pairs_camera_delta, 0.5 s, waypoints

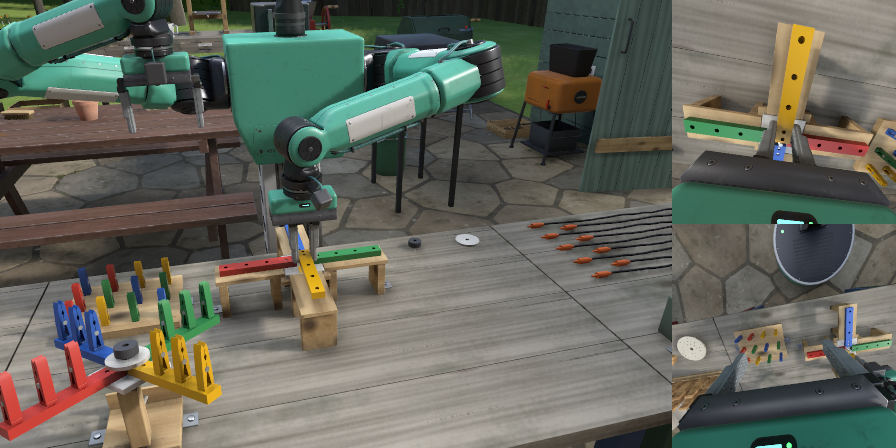R -312 -186 936, 2 89 45, 97 -12 20, 110. L -57 54 913, 0 90 45, -97 10 -20, 21. Base. Camera 566, -1 -90 -44

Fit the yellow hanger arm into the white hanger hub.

R: position x=+0 y=+0 z=+0 | L: position x=-1 y=+8 z=+4 rotation rx=-0.3 ry=+0.4 rz=-0.8 grip=-21 | base forward=+0 left=+0 turn_left=+0.0
